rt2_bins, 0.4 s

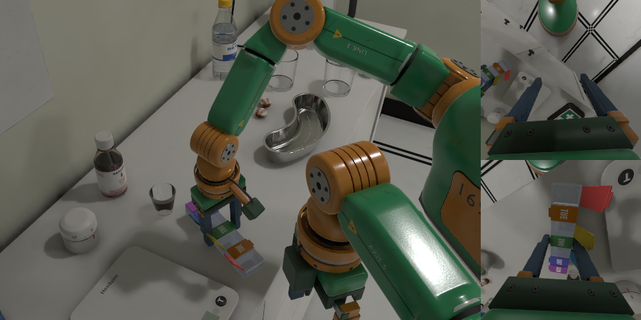R 348 -296 34, -9 -12 -99, 94 30 -12, 47. L 329 -4 196, 0 0 -100, 0 100 0, 80. Camera 514 243 699, -25 -71 -66, -95 32 3

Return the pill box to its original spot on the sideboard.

0 128 128 132 128 128 128 125 128 128 128 128 128 128 0
